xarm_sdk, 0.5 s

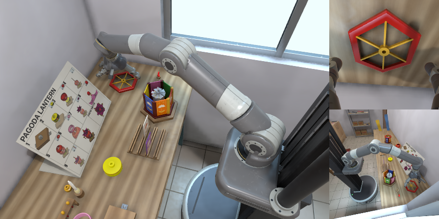R 781 -254 68, 6 -30 -95, 98 18 1, 152, tips 0 -89 176, 30 123 159, 0 87 178, -30 125 157. Base. Camera 190 511 970, 25 -55 -79, -92 -38 -2
arm.set_servo_cartesian([780.9, -254.3, 67.7, 179.5, 17.7, 100.4])
arm.set_gripper_position(850)
arm.move_thumb(0.0, -89.2, 175.7)
arm.move_index(30.3, 123.0, 158.6)
arm.move_middle(0.0, 86.8, 178.0)
arm.move_ring(-30.3, 124.6, 157.1)
base.move(0.0, 0.0, 0.0)

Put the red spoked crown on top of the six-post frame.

arm.set_servo_cartesian([781.4, -254.6, 30.0, 179.5, 17.7, 100.5])
arm.move_thumb(0.0, -88.7, 176.2)
arm.move_index(30.3, 125.2, 156.7)
arm.move_middle(0.0, 86.3, 178.4)
arm.move_ring(-30.3, 124.5, 157.3)
